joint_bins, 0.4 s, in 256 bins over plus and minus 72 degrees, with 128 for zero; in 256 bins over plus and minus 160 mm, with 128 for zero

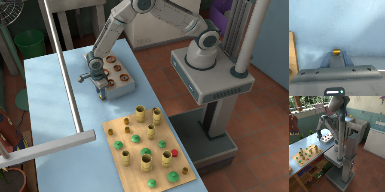R joints 7 49 3 98 -3 34 -20, 591 -51 844, -1 1 -100, 28 -96 -1, 38. Torso joints 568. Base. Camera 712 947 1896, -23 -63 -74, -94 34 0

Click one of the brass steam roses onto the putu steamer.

128 133 128 127 128 124 128 88 128 128 128 128
